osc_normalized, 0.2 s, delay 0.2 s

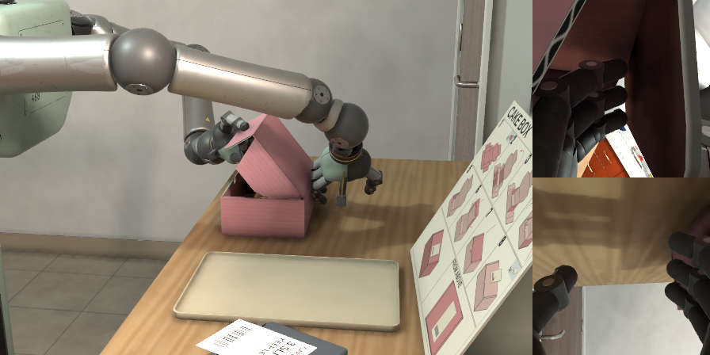R 713 45 46, -3 71 -71, -100 -4 -1, 72, tips 0 -45 145, 23 44 147, 0 44 146, -23 44 146. L 530 4 159, 48 -81 33, -58 -1 81, 3, tips 0 18 145, 23 -5 146, 0 -3 145, -23 0 144. Base. Camera 778 -1346 508, -15 94 -30, 99 15 -2

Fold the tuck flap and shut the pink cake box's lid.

[0.000, 0.000, 0.000, 0.000, 0.000, 0.000, -0.17, 0.000, 0.000, 0.000, 0.000, 0.000, 0.000, 0.000, 0.000, 0.000, 0.000, -0.002, 0.007, 0.023, 0.007, -0.023, 0.000, 0.000, 0.000, 0.84, 0.000, 0.024, -0.002, 0.000, -0.029, 0.003, 0.000, -0.028, 0.005, 0.000, -0.033, 0.003, 0.000, 0.000, 0.000]
